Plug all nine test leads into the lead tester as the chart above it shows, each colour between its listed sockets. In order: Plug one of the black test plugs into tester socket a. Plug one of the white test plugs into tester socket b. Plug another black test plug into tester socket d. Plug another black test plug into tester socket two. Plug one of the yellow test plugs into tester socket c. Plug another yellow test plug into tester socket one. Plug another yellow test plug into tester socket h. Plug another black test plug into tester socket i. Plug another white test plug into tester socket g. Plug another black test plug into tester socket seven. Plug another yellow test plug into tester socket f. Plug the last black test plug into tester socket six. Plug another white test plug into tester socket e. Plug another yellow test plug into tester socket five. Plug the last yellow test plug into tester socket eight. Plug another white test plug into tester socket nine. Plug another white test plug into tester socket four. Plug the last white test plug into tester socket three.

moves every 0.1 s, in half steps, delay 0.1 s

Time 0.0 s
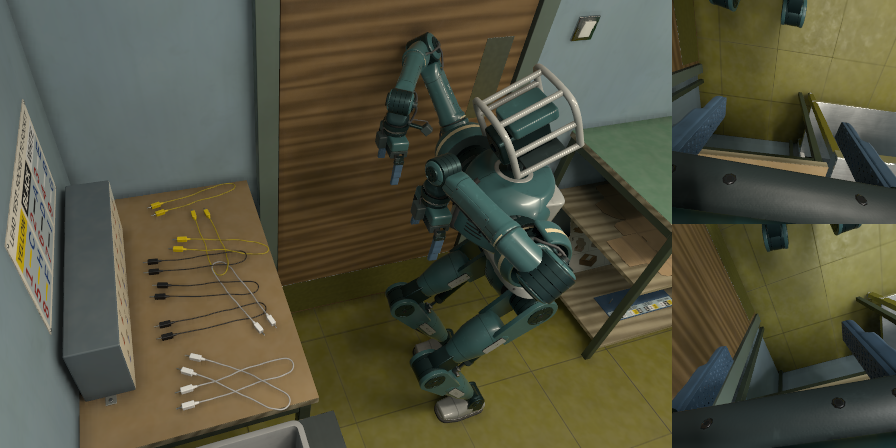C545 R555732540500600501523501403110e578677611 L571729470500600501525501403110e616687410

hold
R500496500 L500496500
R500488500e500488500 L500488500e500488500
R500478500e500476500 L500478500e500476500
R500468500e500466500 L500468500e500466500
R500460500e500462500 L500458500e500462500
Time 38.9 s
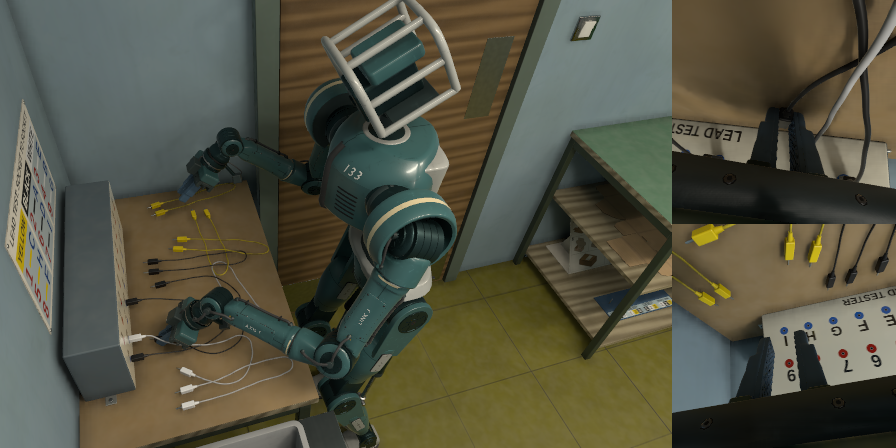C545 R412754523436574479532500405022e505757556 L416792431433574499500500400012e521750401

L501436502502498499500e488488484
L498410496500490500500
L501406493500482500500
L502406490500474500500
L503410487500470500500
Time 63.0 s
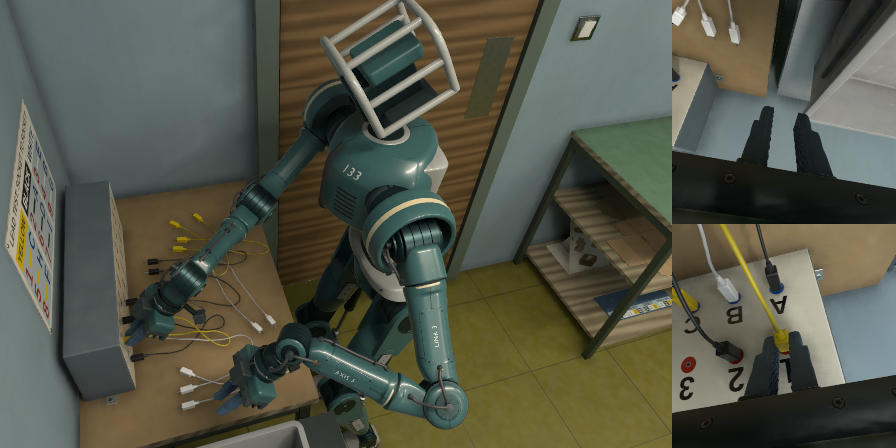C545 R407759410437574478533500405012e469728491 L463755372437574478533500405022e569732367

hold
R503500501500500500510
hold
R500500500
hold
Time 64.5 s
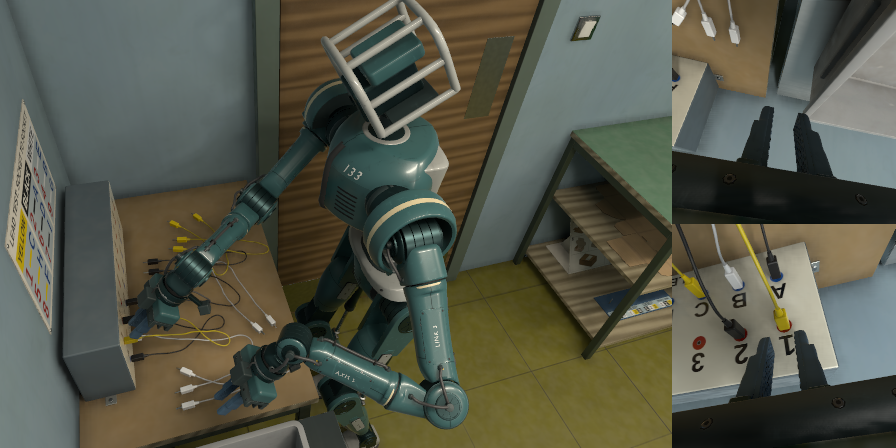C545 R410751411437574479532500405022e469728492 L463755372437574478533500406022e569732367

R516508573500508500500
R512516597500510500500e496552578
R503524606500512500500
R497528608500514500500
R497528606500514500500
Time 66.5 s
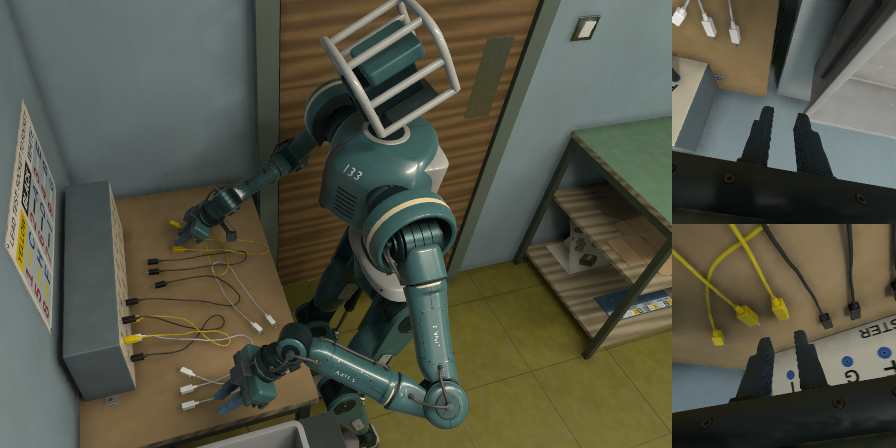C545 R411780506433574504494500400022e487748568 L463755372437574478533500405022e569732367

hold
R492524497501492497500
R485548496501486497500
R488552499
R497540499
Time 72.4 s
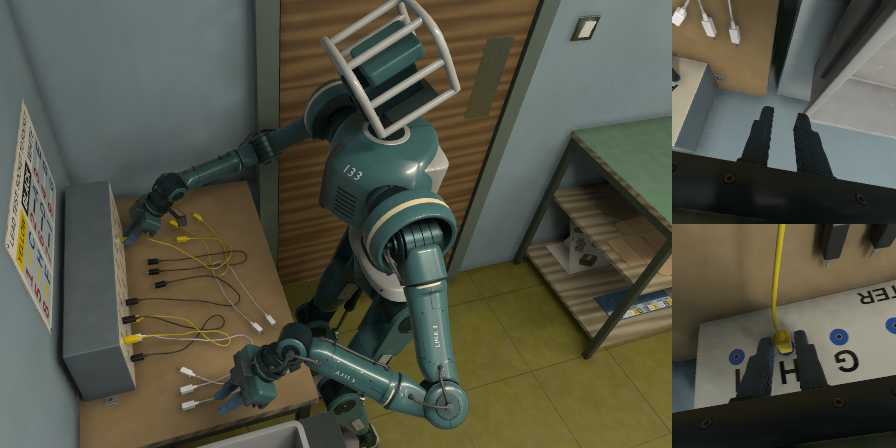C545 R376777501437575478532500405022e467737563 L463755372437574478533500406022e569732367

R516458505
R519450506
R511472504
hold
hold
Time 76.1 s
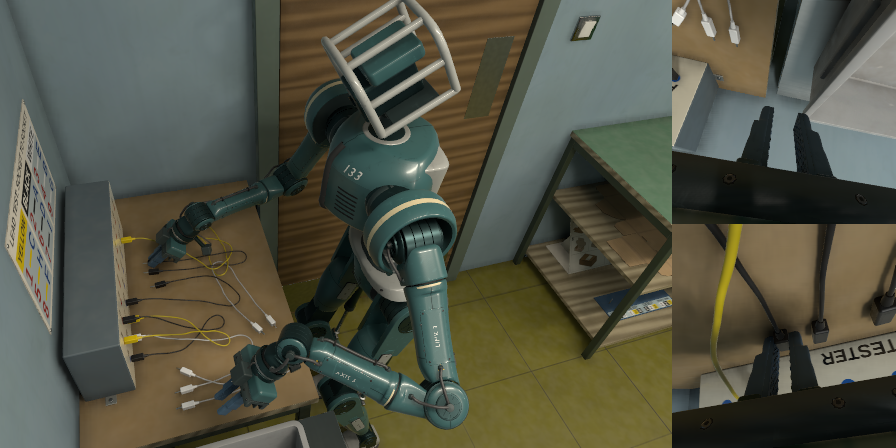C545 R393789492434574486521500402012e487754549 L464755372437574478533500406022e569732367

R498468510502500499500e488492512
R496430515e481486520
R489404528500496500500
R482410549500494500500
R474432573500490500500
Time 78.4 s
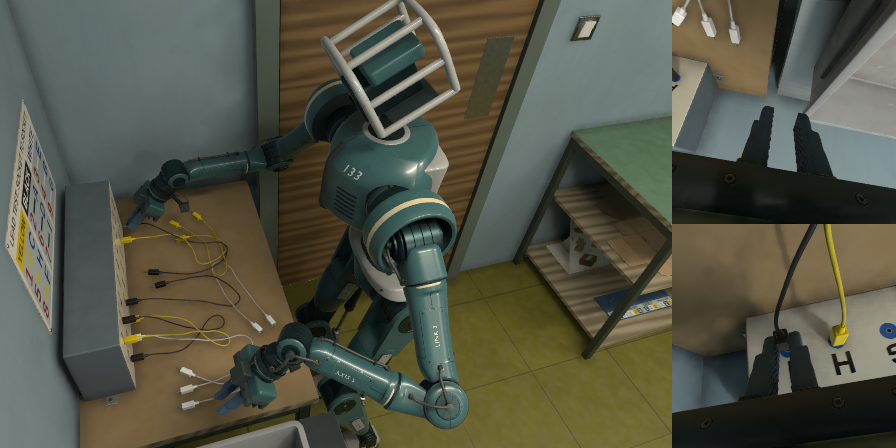C545 R374777515436574479532501405012e475743562 L463755372437574478533500406022e569732367

R476500492
R468500489499500503500
R465500488498500505500
R471500490
hold
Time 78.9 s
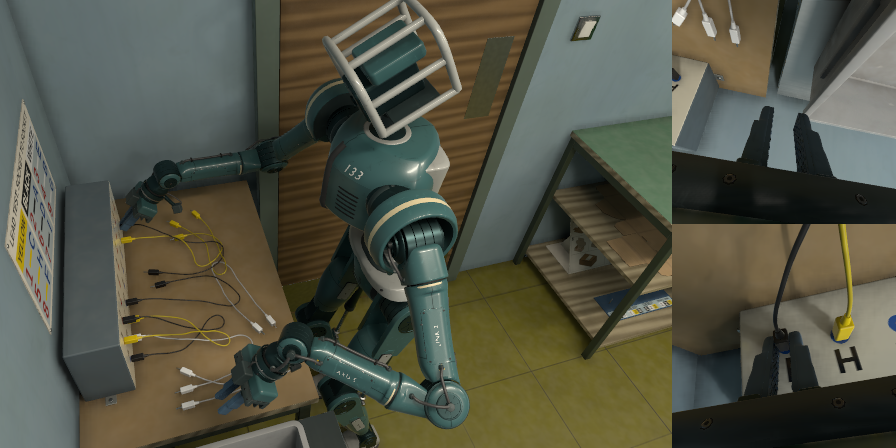C545 R370777514437575479532500405012e471742559 L464755372436574478533500405022e569732367

hold
R489500496
R500500500499500503500
R503500501
hold
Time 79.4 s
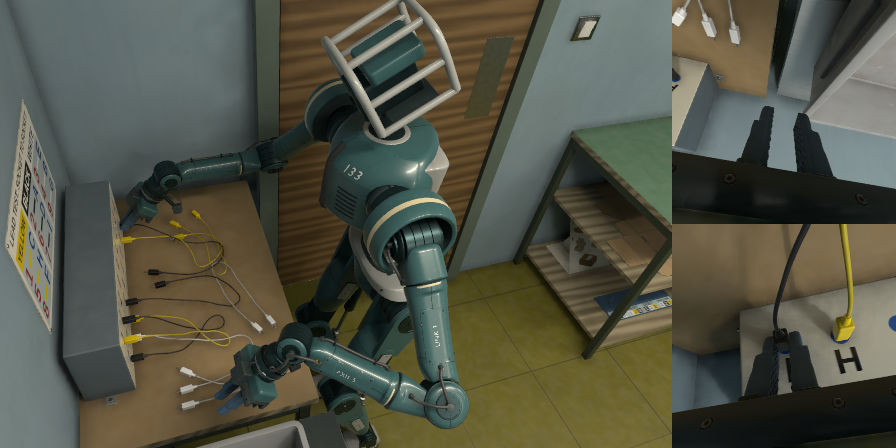C545 R370777514437574479532501405012e472743560 L463755372437574478533500406022e569732367

hold
hold
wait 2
R504502500
hold
hold
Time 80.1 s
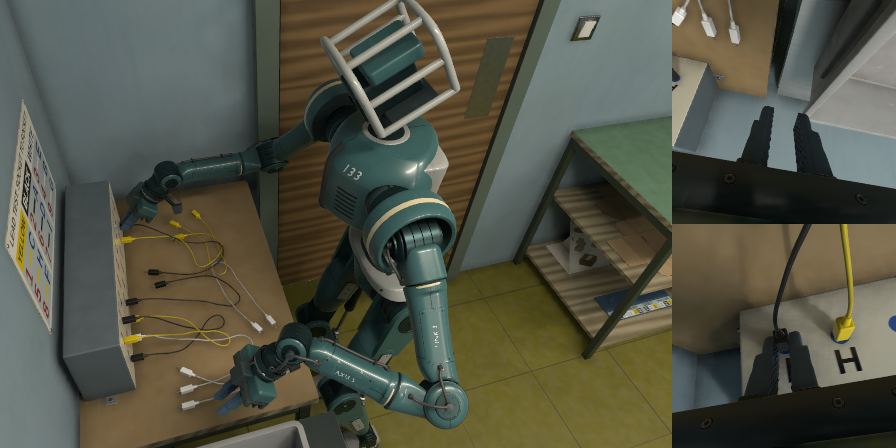C545 R370777514436574479532501405012e473743560 L463755372437574478533500406022e569732367

R504502500499500498510
hold
hold
R501498502
R504484505
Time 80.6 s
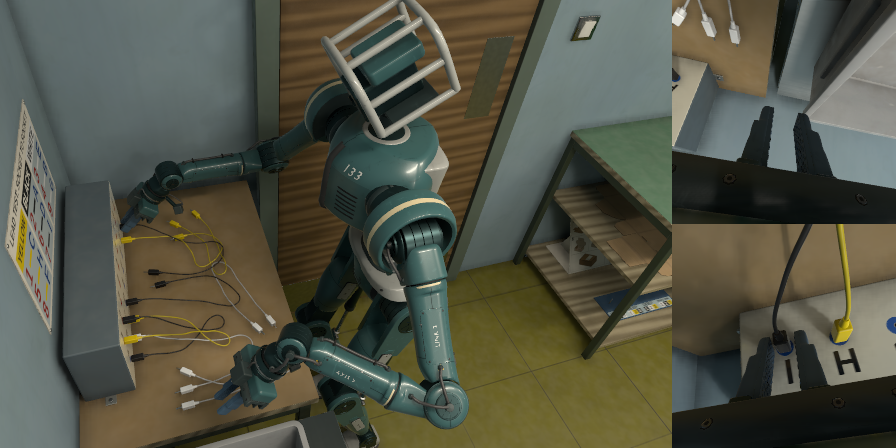C545 R371777514436574478532500405022e473743560 L464755372437574478533500405022e569732367

R514456506
R519450506
R511472504
hold
hold
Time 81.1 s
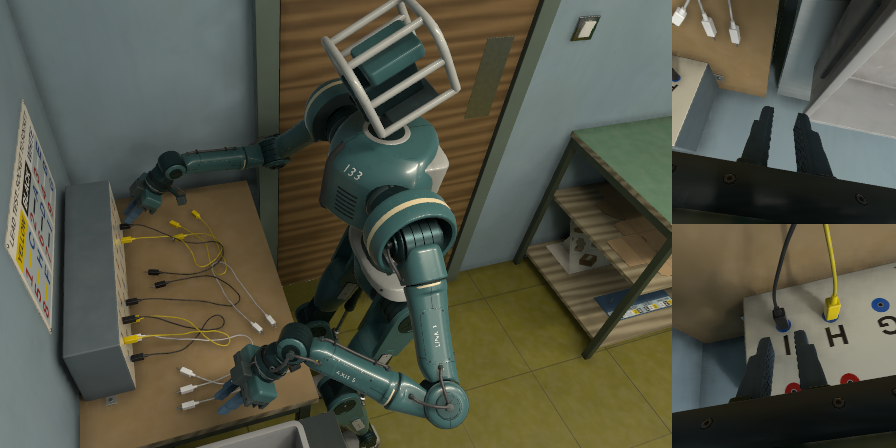C545 R374770515436574478532500405022e473742563 L464755372437574478533500406022e569732367

hold
R500500500
hold
R497500499
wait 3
R538496473500478500500
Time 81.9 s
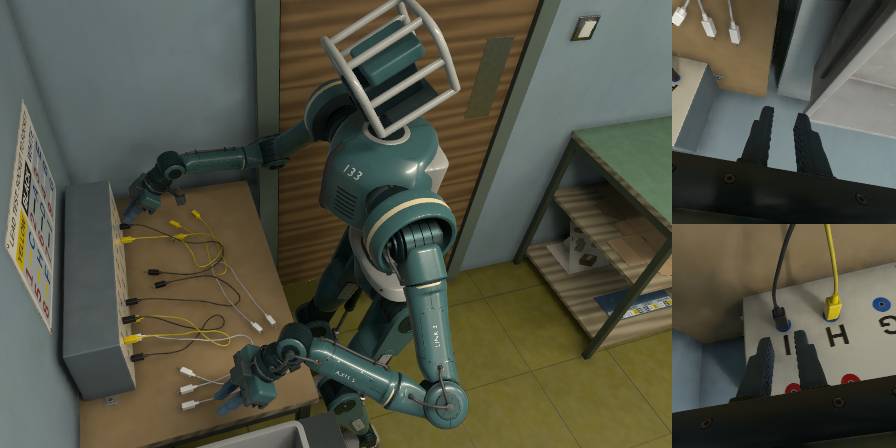C545 R373770515436574478532500405022e473742563 L463755372437574478533500406022e569732367

R576494441500454500500
R592498419500440500500
R590504407500432500500
R593508403499428498500
R600510404499428498500
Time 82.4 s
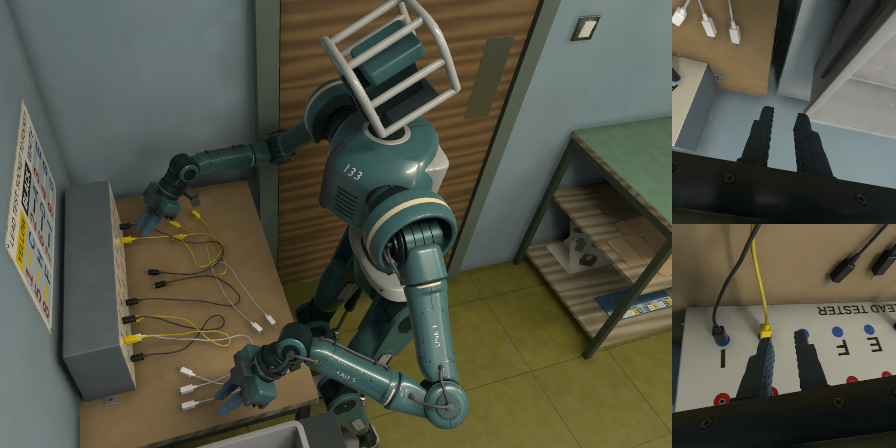C545 R393770496452574453571501430022e477741569 L463755372437574478533500406022e569732367

R608508407499428498500
R615506412499428498500
R620506419497430499500
R626506425497432499500
R631506431500434500500
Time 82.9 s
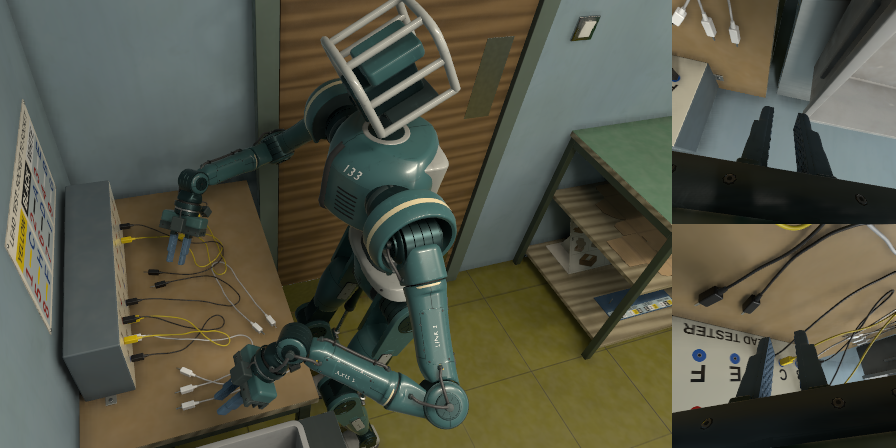C545 R422772473490574434599500486022e476741567 L463755372437574478533500406022e569732367

R632506437500438500500
R632506442499440498500
R634506446499440498500
R634504450500442500500
R630506452500444500500
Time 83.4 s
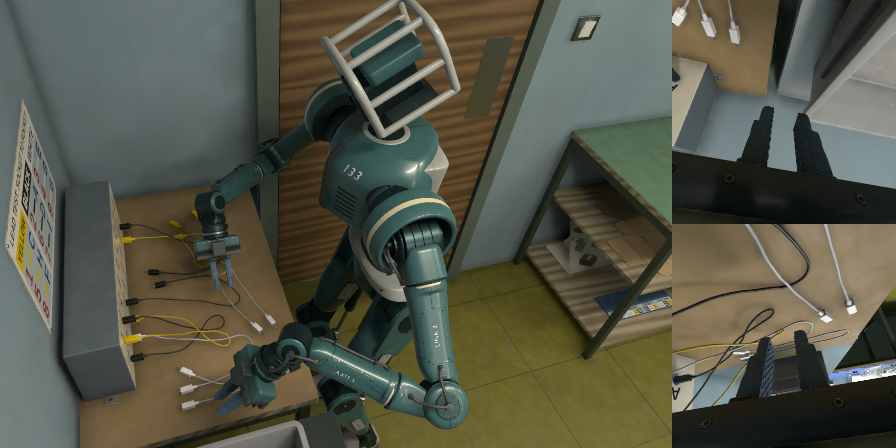C545 R458774458527574439591500541022e474745557 L463755372437574478533499406022e569732367

R609524460501452497500
R582538471501462497500
R544528485500480500500
R516510497500494500500
hold
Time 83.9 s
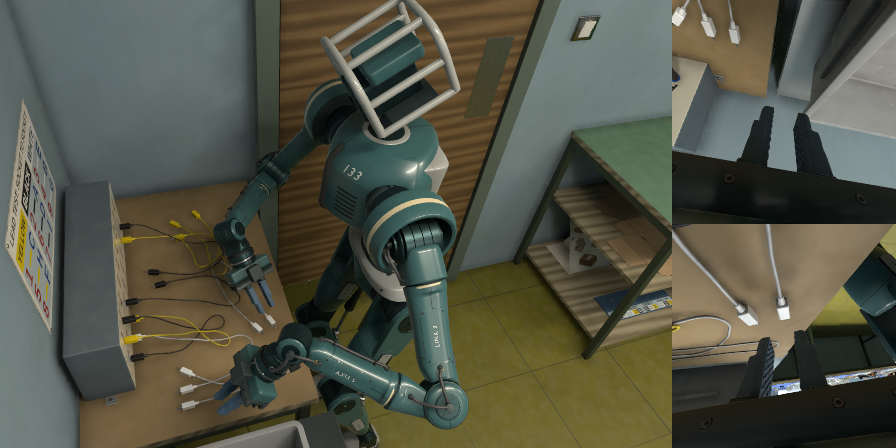C545 R479780450545575451573500568022e475748549 L463755372437574478533500406022e569732367

hold
R506524495500514500500
R513548489500526500500
R514552493500520500500
R505540497
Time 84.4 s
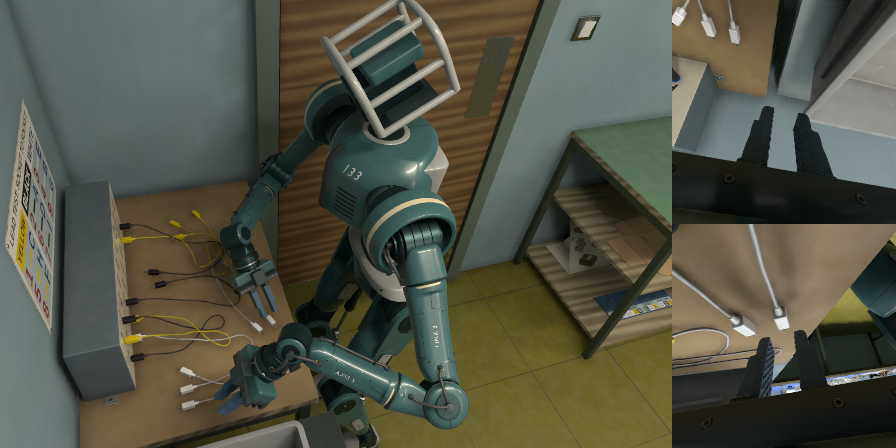C545 R481786448540574447580500560022e480751550 L464755372437574478533500405022e569732367

R500522500
hold
R500500500
R500500500500500500478
hold
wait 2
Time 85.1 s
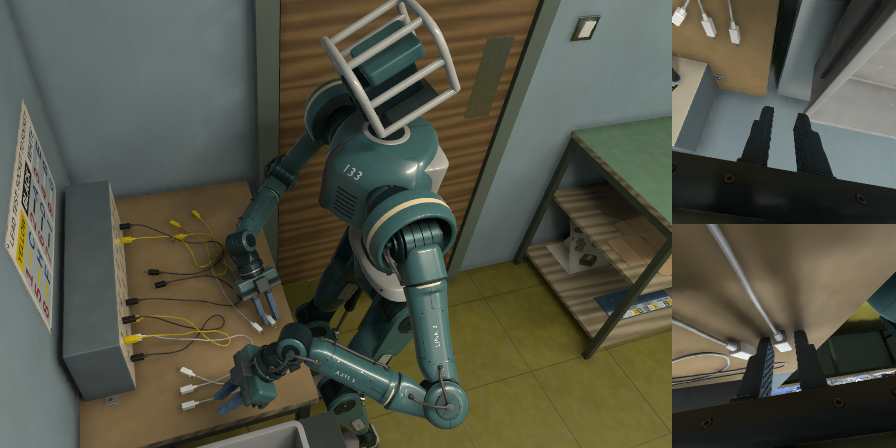C545 R481790448540574446581500559022e481751550 L463755372437574478533500406022e569732367

hold
hold
hold
hold
R496462500500502500500
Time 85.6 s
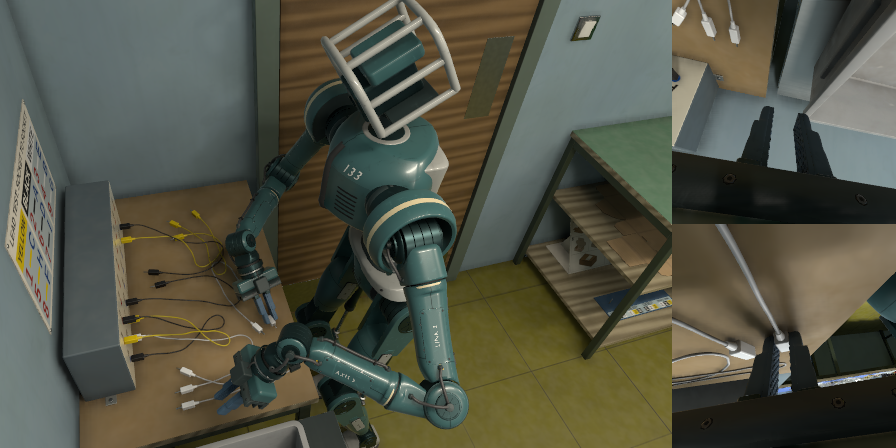C545 R481790448540574446581500559012e481751550 L463755372437574478533500406022e569732367

R488426503500506500500
R458416518500524500500
R426424534500542500500e497484544
R400434547500556500500
R390442552500562500500
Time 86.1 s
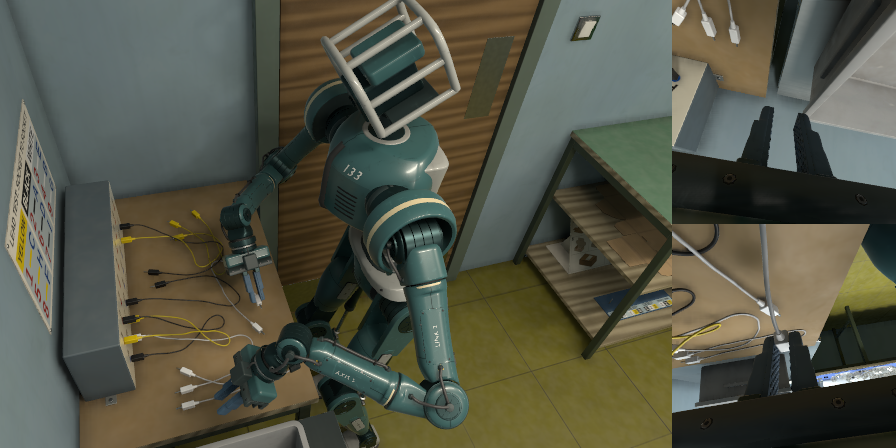C545 R467771455523574437594500535012e479747559 L463755372437574478533500405022e569732367

R384448555500566500500
R382450556500566500500
R376458552500564500500
R372470547501564502500
R366488541501562502500
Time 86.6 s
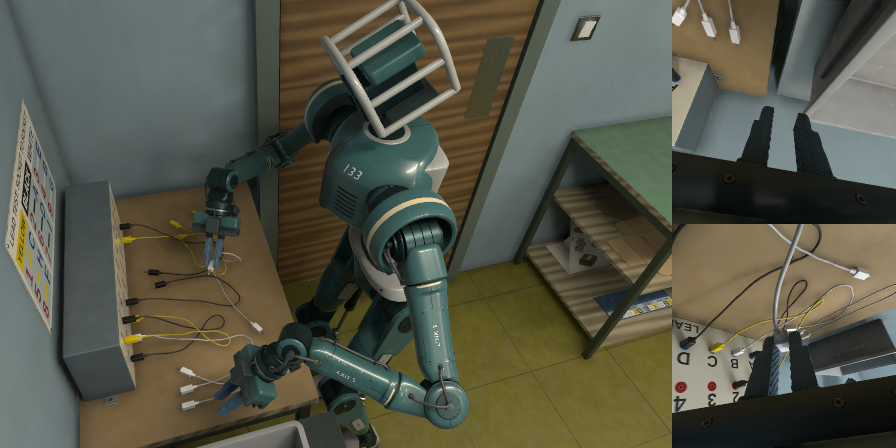C545 R435758469484574435597500476012e478743567 L464755372437574478533500405022e569732367

R366506537500560500500
R367522534500562500500e492514461
R374532538503564501500e496518455
R399538548503564501500e504520462
R422542558503566501500
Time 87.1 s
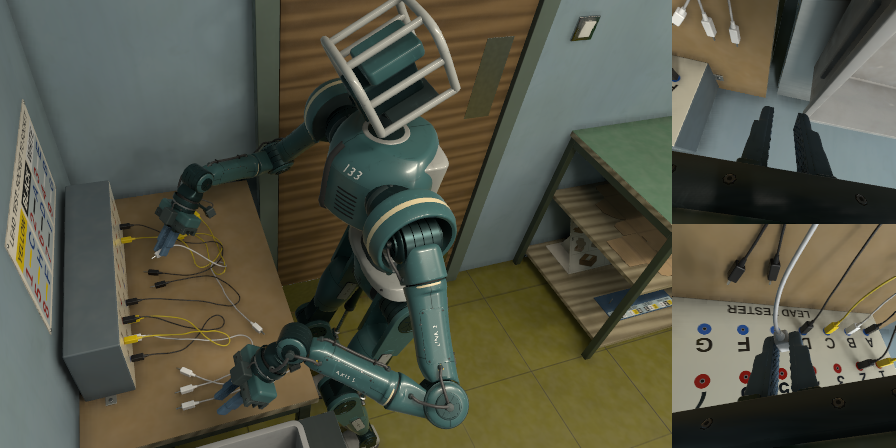C545 R402763480452575454569499427012e476745559 L463755372437574478533500406022e569732367

R441548567501566502500
R452550561501560502500
R457550535503540501500
R458546505
R472530494500504500500
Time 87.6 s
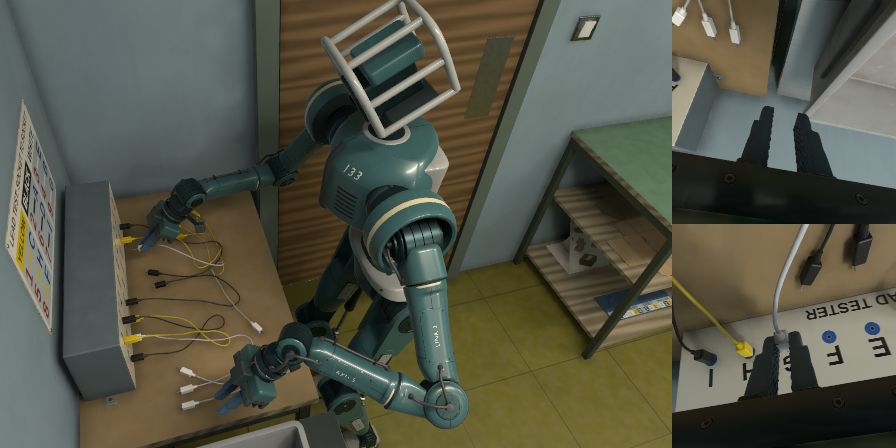C545 R388776491437575478533500405012e479749552 L464755372437574478533500406022e569732367

hold
hold
R502500499
R499502498
R491502495
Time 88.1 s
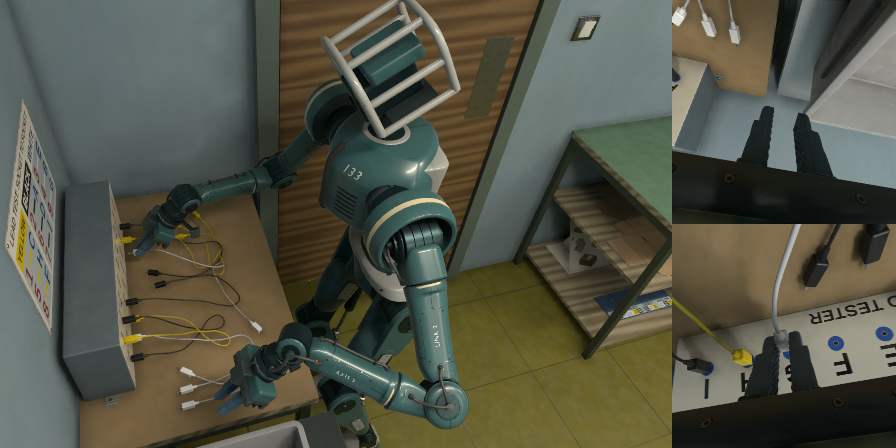C545 R387777490437574478532499405012e478750551 L463755372437574478533500406022e569732367

R482500491
R477500489
R477500489
R486500494
R494500496
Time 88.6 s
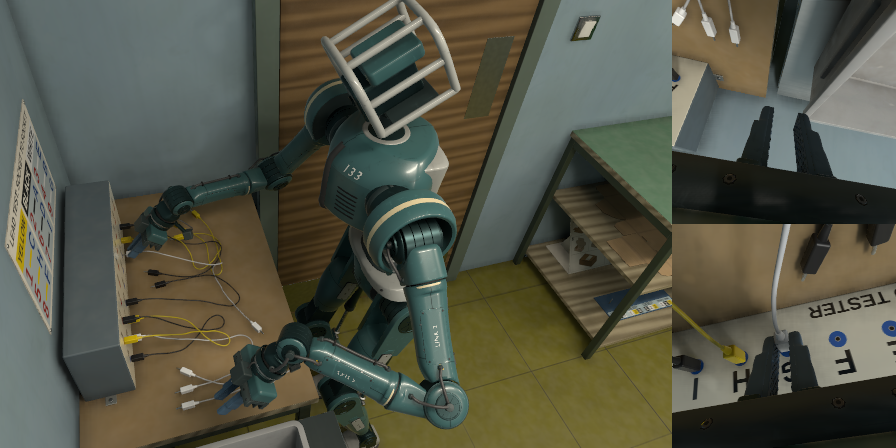C545 R382777489437575478532500405012e475748547 L464755372437574478533500405022e569732367

hold
R496500497
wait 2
R491500495
R483500493
R474500488499500503500
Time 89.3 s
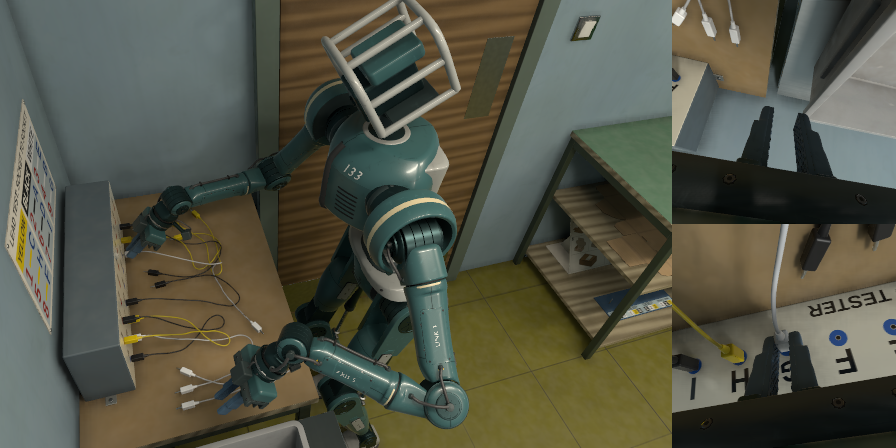C545 R381777488437575479532500405012e474748547 L464755372437574478533500405022e569732367

R467500487498500505500
R472500489
hold
R478498491
hold
R479498493
R489500496498498505500
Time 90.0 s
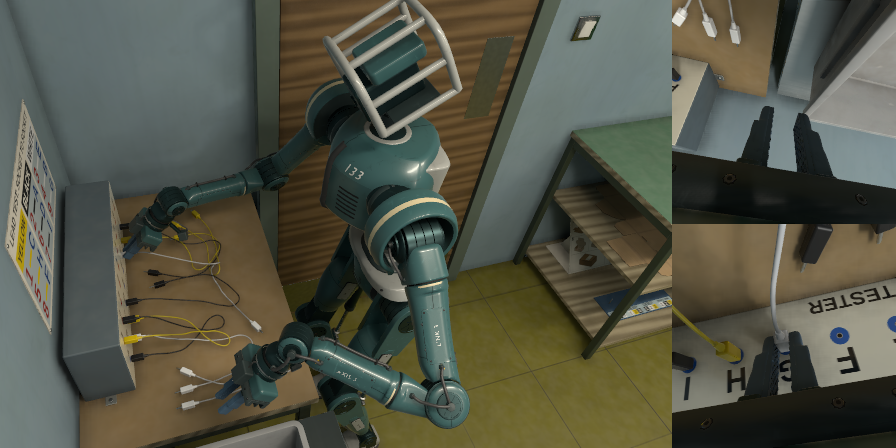C545 R380777488437575479532500405012e473747545 L464755372436574478533500405022e569732367

R500500500499498503500
R502500499498500501500
R504500498
hold
hold
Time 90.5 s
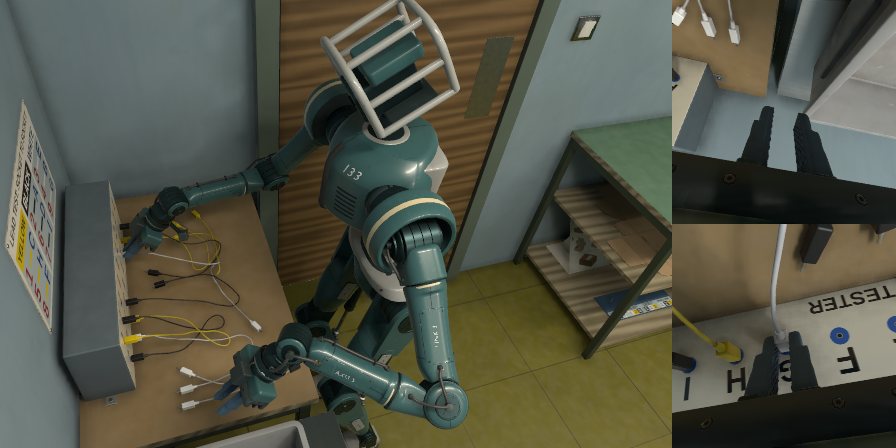C545 R380777488437574478532500405012e473748546 L463755372437574478533500406022e569732367

R502500499500500500510
hold
hold
hold
R506486504
